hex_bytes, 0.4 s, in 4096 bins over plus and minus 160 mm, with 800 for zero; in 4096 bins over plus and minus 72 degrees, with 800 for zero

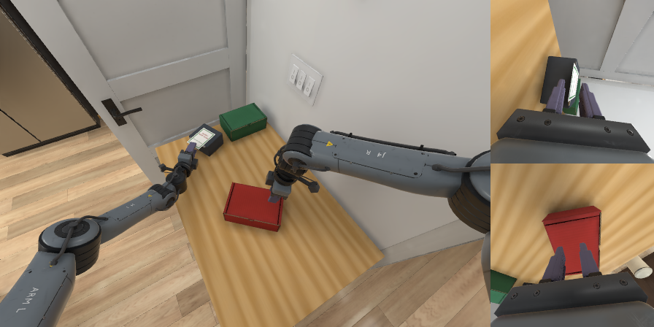R 97 615 304, -14 99 3, -20 0 -98, 30. L -235 690 571, 10 21 97, 15 -97 19, 30. Base. Head 4 55. Camera 772, 0 82 58, 100 0 0

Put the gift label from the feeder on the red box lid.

800800800800800800AEC8017F28BF800800800AF7800800800800800
